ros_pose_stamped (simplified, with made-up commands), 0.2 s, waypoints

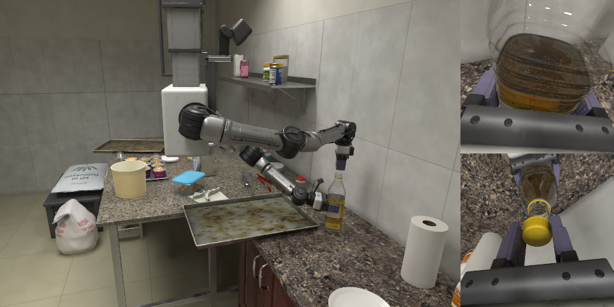R 693 -51 1111, 0 0 -100, 34 94 0, 36. L 694 -48 912, 95 -30 -13, -30 -95 0, 78. Base. Camera 92 -1334 1569, 7 95 -29, 100 -7 1
right_pose: {position: {x: 0.6928, y: -0.0511, z: 1.1111}, orientation: {x: -0.171, y: -0.985, z: 0.001, w: 0.002}}
right_gripper: {position: 0.0358}
left_pose: {position: {x: 0.6938, y: -0.0480, z: 0.9122}, orientation: {x: 0.745, y: -0.114, z: 0.650, w: 0.099}}
left_gripper: {position: 0.0779}
base: {forward: 0.0000, left: 0.0000, turn_left: 0.000}

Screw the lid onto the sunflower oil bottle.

right_pose: {position: {x: 0.6934, y: -0.0483, z: 1.1113}, orientation: {x: -0.171, y: -0.985, z: 0.001, w: 0.000}}
right_gripper: {position: 0.0330}
left_pose: {position: {x: 0.6930, y: -0.0476, z: 0.9113}, orientation: {x: 0.746, y: -0.114, z: 0.649, w: 0.098}}
left_gripper: {position: 0.0756}
base: {forward: -0.0002, left: 0.0000, turn_left: 0.000}
